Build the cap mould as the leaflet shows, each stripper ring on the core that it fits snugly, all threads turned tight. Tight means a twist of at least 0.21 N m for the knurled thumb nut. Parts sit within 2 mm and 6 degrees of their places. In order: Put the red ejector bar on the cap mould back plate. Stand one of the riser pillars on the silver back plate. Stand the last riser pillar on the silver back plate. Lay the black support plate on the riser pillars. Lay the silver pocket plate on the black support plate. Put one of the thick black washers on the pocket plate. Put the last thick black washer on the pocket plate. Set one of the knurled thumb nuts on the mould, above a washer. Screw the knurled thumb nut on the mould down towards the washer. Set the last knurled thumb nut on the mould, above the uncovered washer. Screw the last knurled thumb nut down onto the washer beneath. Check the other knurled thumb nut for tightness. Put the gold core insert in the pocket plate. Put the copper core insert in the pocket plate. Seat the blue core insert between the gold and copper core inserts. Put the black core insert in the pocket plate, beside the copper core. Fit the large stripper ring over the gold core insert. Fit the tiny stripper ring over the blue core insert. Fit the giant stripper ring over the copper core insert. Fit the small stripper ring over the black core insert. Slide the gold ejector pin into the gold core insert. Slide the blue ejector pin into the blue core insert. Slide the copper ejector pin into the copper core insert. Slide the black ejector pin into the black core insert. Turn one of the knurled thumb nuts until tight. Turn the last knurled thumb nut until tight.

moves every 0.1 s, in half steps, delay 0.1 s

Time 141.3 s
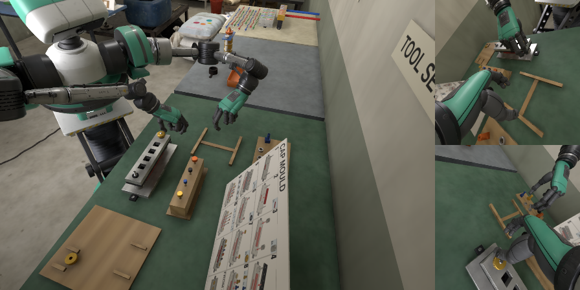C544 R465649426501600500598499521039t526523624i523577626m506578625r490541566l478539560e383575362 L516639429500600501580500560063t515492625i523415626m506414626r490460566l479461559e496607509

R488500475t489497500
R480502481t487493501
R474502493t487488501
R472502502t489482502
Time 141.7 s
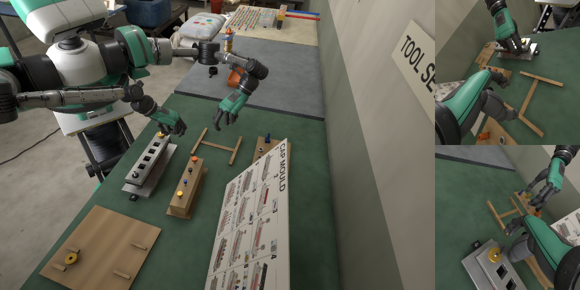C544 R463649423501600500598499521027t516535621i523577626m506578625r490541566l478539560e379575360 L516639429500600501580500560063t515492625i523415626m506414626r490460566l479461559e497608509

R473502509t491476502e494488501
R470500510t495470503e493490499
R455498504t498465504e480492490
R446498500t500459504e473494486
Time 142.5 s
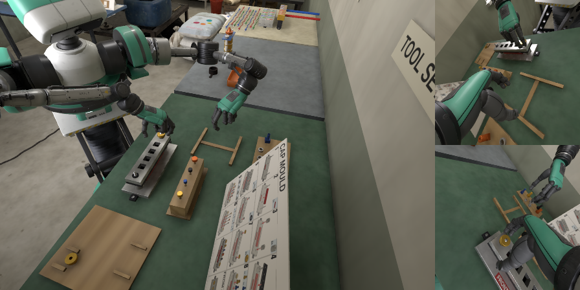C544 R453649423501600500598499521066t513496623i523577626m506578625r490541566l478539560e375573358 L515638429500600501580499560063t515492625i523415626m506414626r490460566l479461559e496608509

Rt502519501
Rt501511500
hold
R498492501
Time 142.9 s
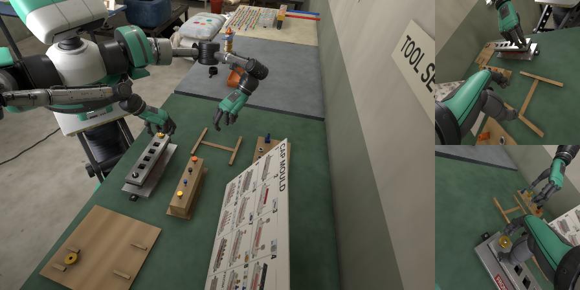C544 R454649423501600500598499521047t515515625i523577626m506578625r490541566l478539560e375573358 L516639429500600501580500560063t515492625i523415626m506414626r490460566l479461559e496608509

R500474500
R497456490
R483450466
R468456440t500502500i500498500m500498500
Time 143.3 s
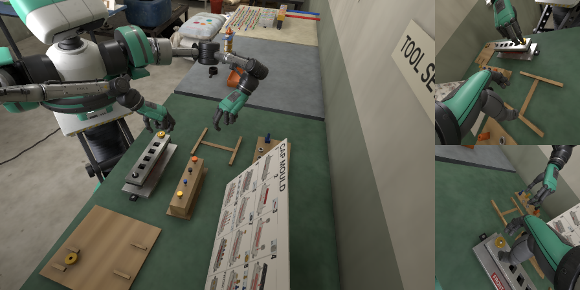C544 R452641420501600500598499521046t515516625i523577626m506578625r490541566l478539560e369570356 L516639429500600501580500560063t515492625i523415626m506414626r490460566l479461559e496608509

R459472420t500504499i500497499l501500499e413498469
R455490408t500500499i500499500m500499500l501500500e407508470
R452500407501502502500t500501500e405516473
R452508407501504502500m500499500
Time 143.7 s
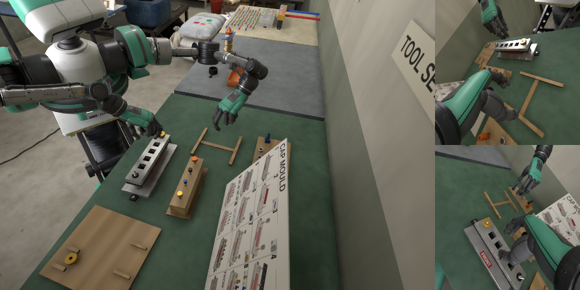C544 R443638401501600500598499521043t515518624i523576625m506576625r490541566l479539560e349572350 L516639429500600501580500560063t515492625i523415626m506414626r490460566l479461559e496607509

R452510407500508500500
R451512408500510500500
R451514408499512503500i500499500e420526499
R453514409499516503500e427524505
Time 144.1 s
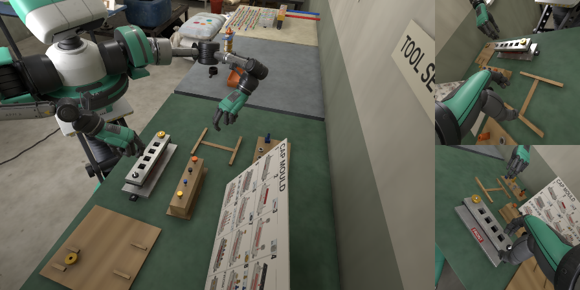C544 R433641381501600501599499514042t515519624i523576626m506575625r490541566l479539560e330579347 L516639429500600501580500560063t515492625i523415626m506414626r490460566l479461559e496607509

R453514409500518500500e425522510
R453518409500520500500
R455518408498520501500
R455520408498518501500
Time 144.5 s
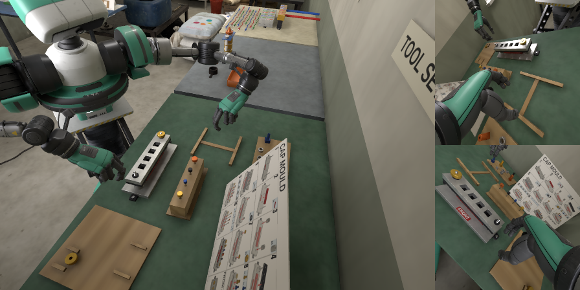C544 R423644361501600500600499499041t515519624i523575626m506575625r490541566l479539560e315584350 L516639429500600501580500560063t515492625i523415626m506414626r490460566l479461559e496607509

R458518405500516500500
R462518405500514500500
R469518404498512501500e478510506
R472520402498508501500e493506504
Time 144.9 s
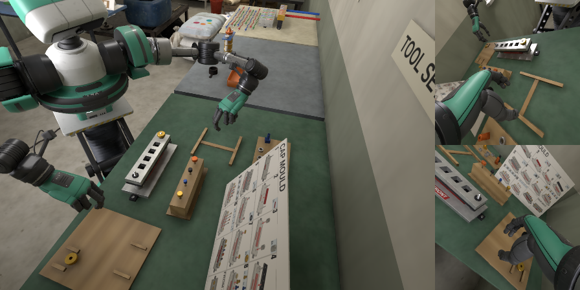C544 R415648340502600500599498489041t515519624i523575626m506575625r490541566l479539560e307589352 L516639429500600501580500560063t515492625i523415626m506414626r490460566l479461559e496607509

R478522400500506500500e501508497
R482524404500504500500e514508493
R486530418
R490528438498502501500
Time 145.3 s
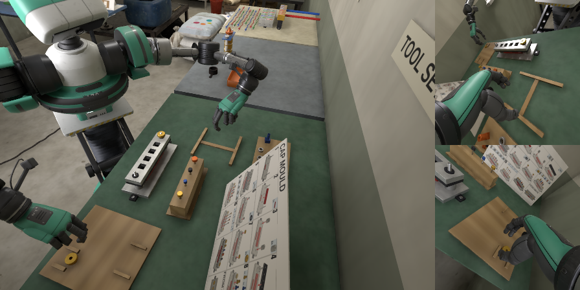C544 R411654319502600501599498486041t515519624i523575626m506575625r490541566l479539560e309591351 L516638429500600501580500560063t515492625i523415626m506414626r490460566l479461559e496607509

R492530466
R498518483
R499510494
R500504500
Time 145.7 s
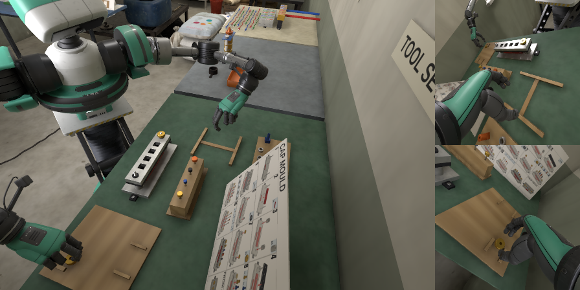C544 R410659314501600500599499485041t515519624i523575626m506575625r490541566l479539560e311593350 L516639429500600501580500560063t515492625i523415626m506414626r490460566l479461559e496607509

hold
R500500500
hold
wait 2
R500514500
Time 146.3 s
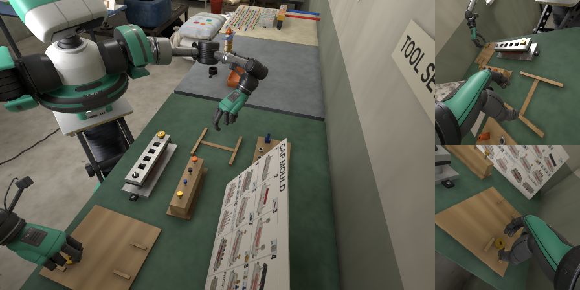C544 R410659314501600500599499485041t515519624i523575626m506575625r490541566l479539560e311593350 L516639429500600501580500560063t515492625i523415626m506414626r490460566l479461559e496607509

R500530500
R500534500
R500528500
R500514500
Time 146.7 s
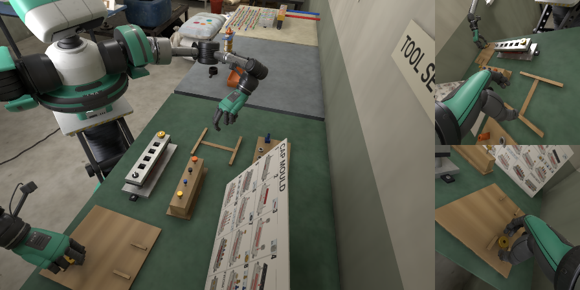C544 R410665314501600500599499485041t515519624i523575626m506575625r490541566l479539560e312595349 L516639429500600501580500560063t515492625i523415626m506414626r490460566l479461559e496607509

R500504500
hold
Rt500505500i500495500m500495500
hold
Rt500505500i500494500m500495500
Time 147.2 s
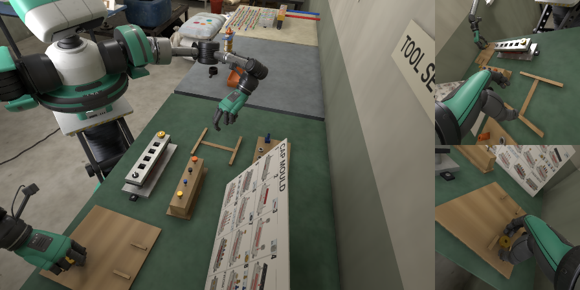C544 R410666314501600500599499485033t515522624i523571626m506571625r490541566l479539560e313595349 L516639429500600501580500560063t515492625i523415626m506414626r490460566l479461559e496607509

Rt500504500i500494500m500495500
Rt500504500i500494500m500495500
Rt500504500i500494500m500495500
Rt500505500i500496500m500495500
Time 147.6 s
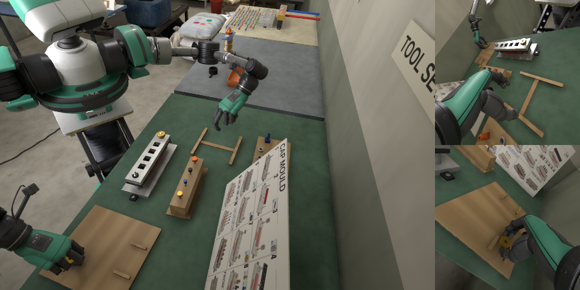C544 R410666314501600500599499485025t515525625i524566626m506566625r490541566l479539560e313595349 L516639429500600501580500560063t515492625i523415626m506414626r490460566l479461559e496607509

Rt500504499i500497499m500498499
Rt501513497i499494498m500495498r500500498l500501498
Rt502522493i498490496m500492496r500500497l501500497
Rt502524492i498489496m500490496
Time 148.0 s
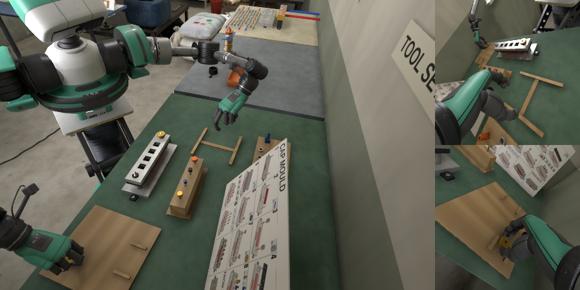C544 R410666314501600500599499485023t515527624i524564625m506565625r490541564l479539558e313595349 L516639429500600501580500560063t515492625i523415626m506414626r490460566l479461559e496607509

Rt502524492i498488496m499489495r500500497l501500497
Rt502523493r500500497
Rl500500498
Rm500489496r500500497l500500498
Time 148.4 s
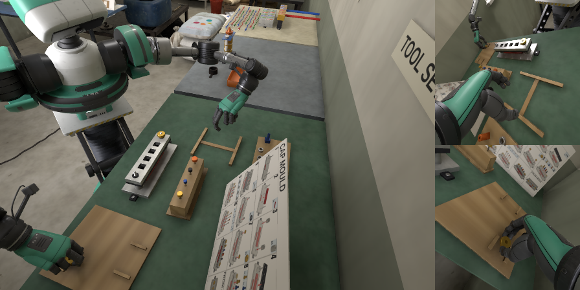C544 R410666314501600500599499485022t515527624i523564625m506565625r490541561l479539555e313595349 L516639429500600501580500560063t515492625i523415626m506414626r490460566l479461559e496607509

R502488504500498500500
R505468511500496500500t501516496i499491498m500492498r500501497l500501498
R515456531499488498500l500501498
R529454559500474500500m500492497r500501498e510480497
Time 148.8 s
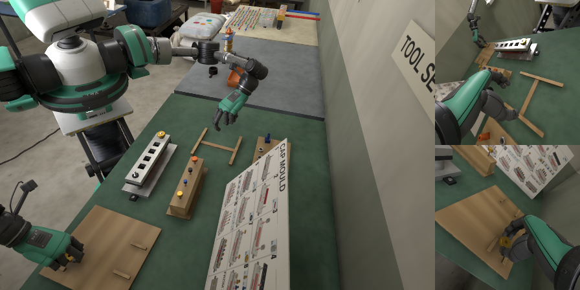C544 R412661317502600500599498489022t515527624i524564625m506565625r490541558l479540553e312594350 L516639429500600501580500560063t515492625i523415626m506414626r490460566l479461559e496607509

R541456580500466500500t501518495r500501498l500501499
R547460591500462500500t502521494i499490497m500491496l500501499
R548466593501460502500t502523493i499489497m500490496r500501499
R546466593501460502500t502524492i498489496m500489495r500501499l500501499
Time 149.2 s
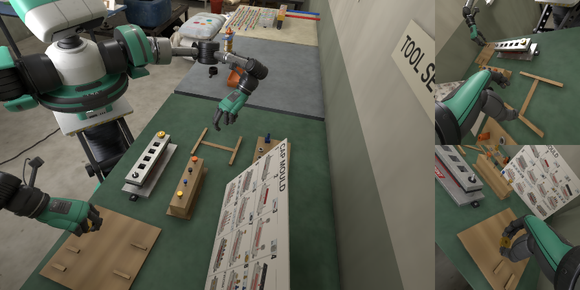C544 R421652336501600500599499517022t515527624i524563626m506565625r490542556l478541551e317590348 L516639429500600501580500560063t515492625i523415626m506414626r490460566l479461559e496607509

R546466593502460499500e541486489
R546466593502460499500e548482490
R548468593501460502500e557482490
R552466593500458500500e567482492
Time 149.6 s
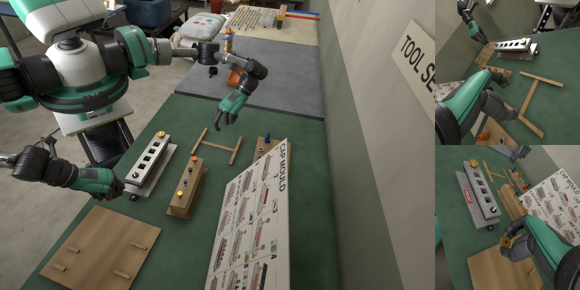C544 R431645356500600500589500546022t515527624i524564625m507565625r490543556l478542551e328587346 L516639429500600501580500560063t515492625i523415626m506414626r490460566l479461559e496607509

R548472588502460499500
R545478578502464499500
R534492559500472500500
R521504534500484500500
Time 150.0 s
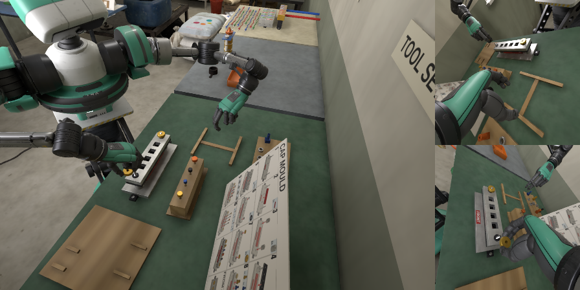C544 R440641373500600500573500568022t515527624i524564625m507565625r490543556l478542551e342586345 L516639429500600501580500560063t515492625i523415626m506414626r490460566l479461559e496607509

R509510513502494499500
R502508504
R498504501
Rt503523493
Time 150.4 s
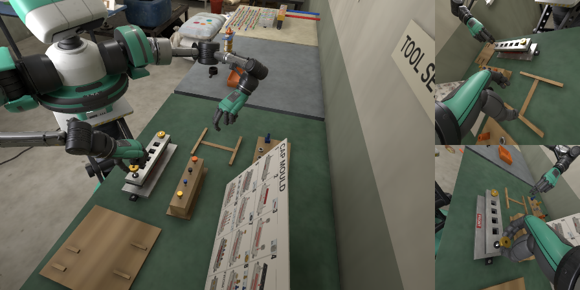C544 R441642375500600501571499570022t515527624i524564625m507565625r490543556l478542551e344587345 L516639429500600501580500560063t515492625i523415626m506414626r490460566l479461559e496607509

R500500500
hold
hold
hold
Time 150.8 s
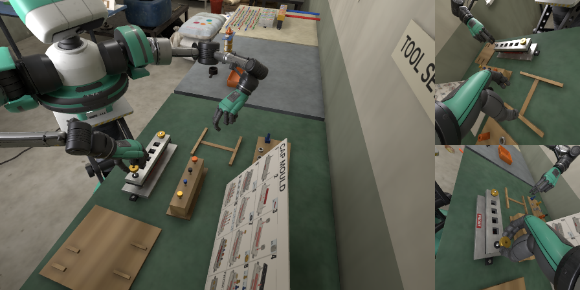C544 R442643375500600501571499570022t515527624i524564625m507565625r490543556l478542551e344587345 L516639429500600501580500560063t515492625i523415626m506414626r490460566l479461559e496607509

R496504502
R495510503503500501500
R496510502
R500508500
R500508500
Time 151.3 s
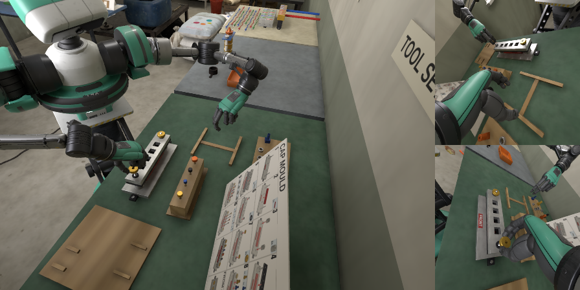C544 R441644375500600502571499570022t515527624i524564625m507565625r490543556l478542551e343588345 L516639429500600501580500560063t515492625i523415626m506414626r490460566l479461559e496607509

R498508501e500498500
R498504501e503496501
Re500498500
R500500500
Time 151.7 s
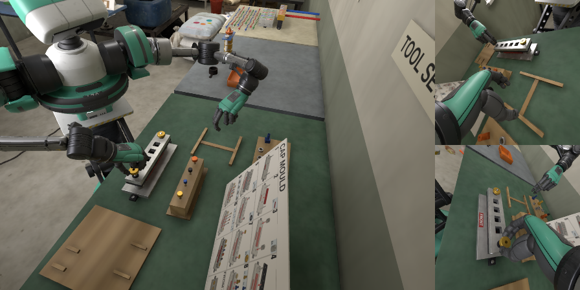C544 R441646375500600502571499570022t515527624i524564625m507565625r490543556l478542551e343588345 L516639429500600501580500560063t515492625i523415626m506414626r490460566l479461559e496607509

hold
hold
R500504500
R500512500
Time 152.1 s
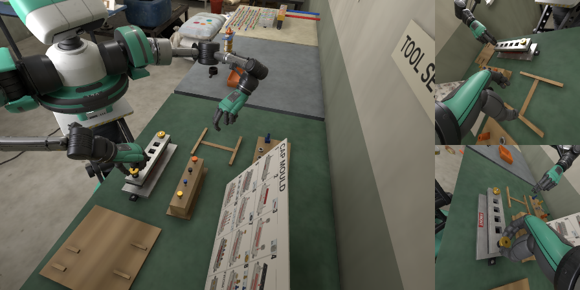C544 R441646375500600502571499570022t515527624i524564625m507565625r490543556l478542551e344588345 L516639429500600501580500560063t515492625i523415626m506414626r490460566l479461559e496608509

R500512500
R500508500
R498504501
hold
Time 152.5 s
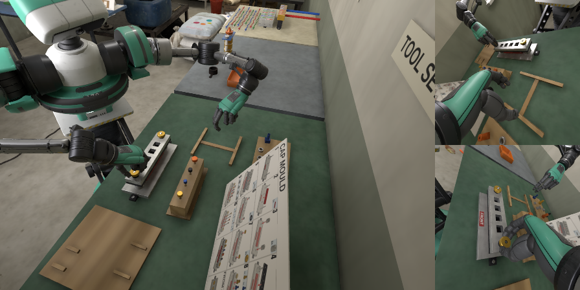C544 R441648375500600502571499570022t516527624i524564625m507565625r490543556l478542551e344589345 L516639429500600501580500560063t515492625i523415626m506414626r490460566l479461559e496608509

hold
R500502500498532501500
R500502500496564500500e476438510
R498500501497576499500
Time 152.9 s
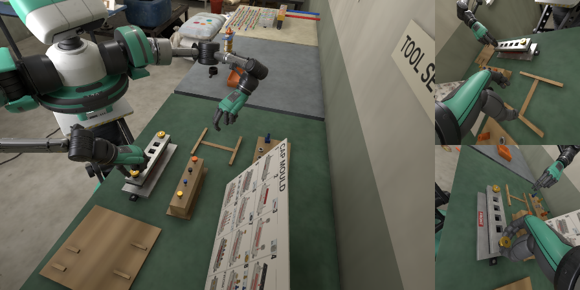C544 R441648375500600501582500558022t515527624i524564625m507565625r490543556l478542551e341583346 L516639429500600501580500560063t515492625i523415626m506414626r490460566l479461559e497608509

R498500501499572498500
R500500500499566498500
R498502501500562500500t503520494i499490498m499490497e508468512
R500500500500544500500t501508498i499496499m500496499e504502498
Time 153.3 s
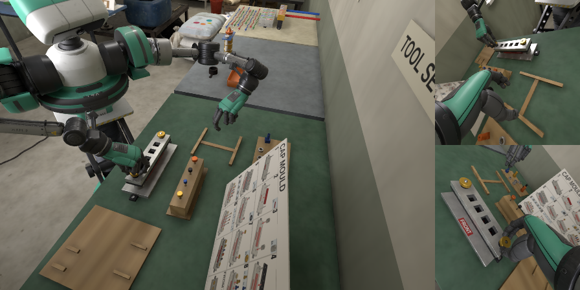C544 R441648375501600500600499510022t515528624i524564625m507565625r490543556l478542551e341571349 L516639429500600501580500560063t515492625i523415626m506414626r490460566l479461559e496608509

R500500500t500499500i500501500m500500499
Rt500499500m500501500
Rt500498500i500502500m500501500
Rt501498500i500502500m500502500
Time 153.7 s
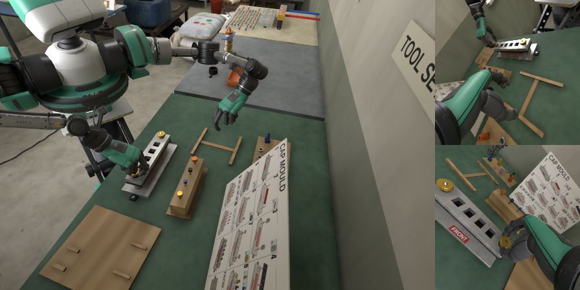C544 R441648375501600500600499496026t514525625i524566626m507567625r490543556l478542551e341572349 L516639429500600501580500560063t515492625i523415626m506414626r490460566l479461559e496607509

Rt501496500i500505500m500504500r500500501
Rt500491500i500510500m500510500r500497503l500499501
Rt500492500i500510500r500498506l501498505
Rr500499504l500498504
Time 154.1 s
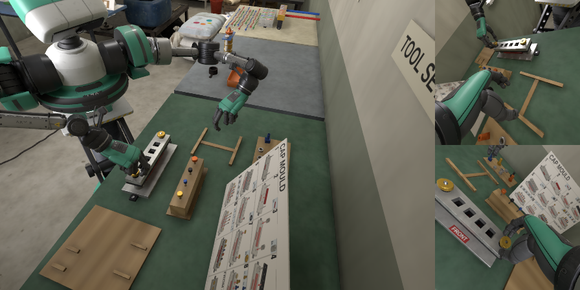C544 R441649375501600500600499496042t515518625i524575626m507576625r490540559l478541552e341572349 L516639429500600501580500560063t515492625i523415626m506414626r490460566l479461559e496607509

Rr500500507l501498506
hold
Rl501500504
Rl500500502
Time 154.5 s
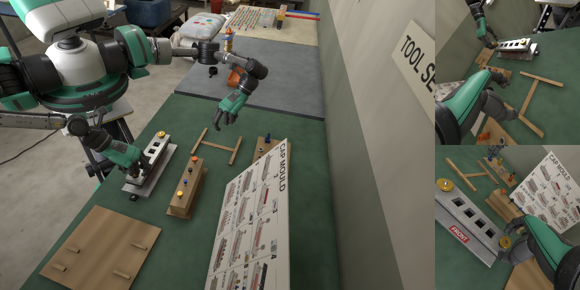C544 R441648375501600500600499496046t515516625i524577626m507577625r490540565l479539558e341572349 L516639429500600501580500560063t515492625i523415626m506414626r490460566l479461559e496607509

R497496499
Rr500500501
hold
hold
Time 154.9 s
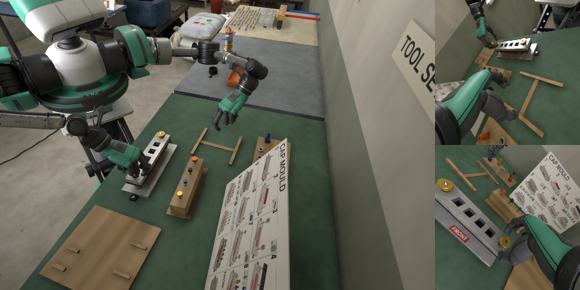C544 R441648375501600500600499496046t515516625i524577626m507577625r490540566l478539559e340572349 L516639429500600501580500560063t515492625i523415626m506414626r490460566l479461559e496607509

R519498497
R534498497
R529500506502500499500
R519500515t500503500
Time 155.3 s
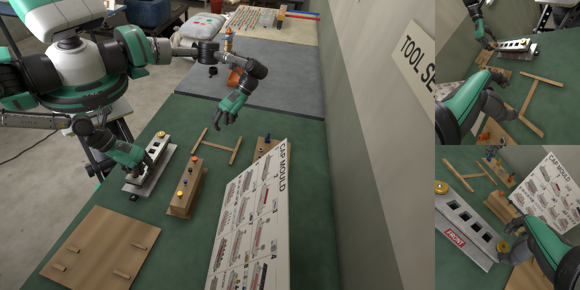C544 R445648375501600500600499496052t514510625i524577626m507577625r490540566l478539559e345572349 L516639429500600501580500560063t515492625i523415626m506414626r490460566l479461559e496607509

R519500515t501508500
R523500511t502511500
R528500502t502514499
R527500491t499516499
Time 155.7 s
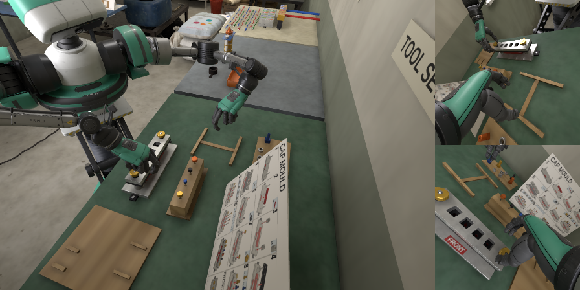C544 R449648378501600501600499496055t519507625i524577626m507577625r490540566l478539559e350572349 L515639429500600501580500560063t515492625i523415626m506414626r490460566l479461559e496607509

R522498480t496518498e512498503
R511500472t493513498
R500500469t490509499
R490502476t492501500
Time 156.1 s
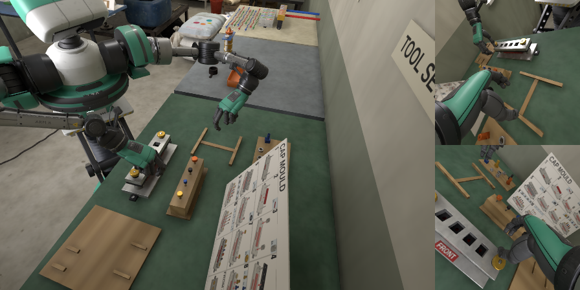C544 R452648374501600501600499496036t516526623i524577626m507577625r490540566l478539559e351573349 L516639429500600501580500560063t515492625i523415626m506414626r490460566l479461559e496607509

R483500484t495497501
R479498493t498494501
R477498502t500492501
R478500509t502490501
